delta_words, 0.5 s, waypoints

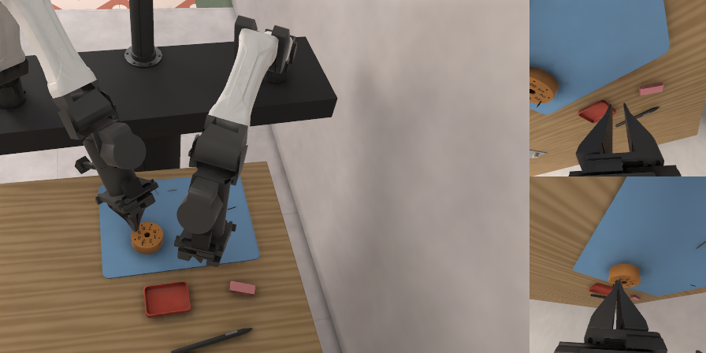R -129 888 584, 42 80 -42, 72 -2 70, 0. L 15 875 518, -3 92 -38, 98 -6 -20, 20. Camera 1732, 11 77 63, 99 -14 0

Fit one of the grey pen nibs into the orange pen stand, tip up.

R right 0 open 17 L right 1 away 3 cw 1
